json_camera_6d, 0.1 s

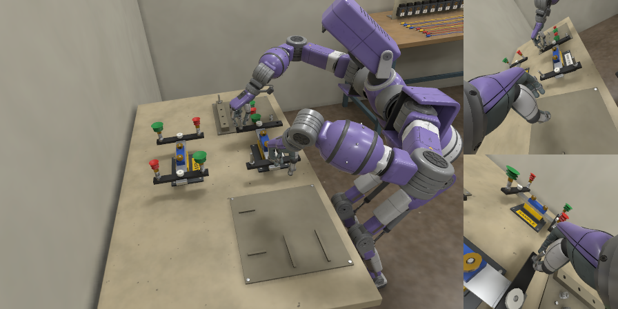R 35 -133 1376, 2 82 58, -95 19 -23, 10, tips 15 29 125, 15 65 125, 7 43 70, -10 40 65. L 157 35 974, 9 80 60, 50 48 -72, 42, tips 15 -18 124, 24 -75 126, 6 -75 125, -10 -40 66. Base. Camera 825, -9 -79 -60
{"right": {"position": [0.035, -0.133, 1.376], "rotation": [0.302, 0.546, -0.782, -0.953, 0.194, -0.233], "gripper": 0.010, "thumb": [0.015, 0.029, 0.125], "index": [0.015, 0.065, 0.125], "middle": [0.007, 0.043, 0.070], "ring": [-0.010, 0.040, 0.065]}, "left": {"position": [0.157, 0.035, 0.974], "rotation": [0.864, -0.362, 0.351, 0.495, 0.484, -0.721], "gripper": 0.042, "thumb": [0.015, -0.018, 0.124], "index": [0.024, -0.075, 0.126], "middle": [0.006, -0.075, 0.125], "ring": [-0.010, -0.040, 0.066]}, "base": [0.000, 0.000, 0.000]}

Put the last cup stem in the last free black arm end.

{"right": {"position": [0.035, -0.133, 1.376], "rotation": [0.302, 0.546, -0.781, -0.953, 0.194, -0.233], "gripper": 0.010, "thumb": [0.015, 0.029, 0.125], "index": [0.015, 0.064, 0.125], "middle": [0.007, 0.043, 0.074], "ring": [-0.010, 0.040, 0.065]}, "left": {"position": [0.157, 0.035, 0.974], "rotation": [0.864, -0.362, 0.351, 0.495, 0.484, -0.721], "gripper": 0.042, "thumb": [0.015, -0.019, 0.124], "index": [0.024, -0.075, 0.126], "middle": [0.006, -0.075, 0.125], "ring": [-0.010, -0.040, 0.066]}, "base": [0.000, 0.000, 0.000]}
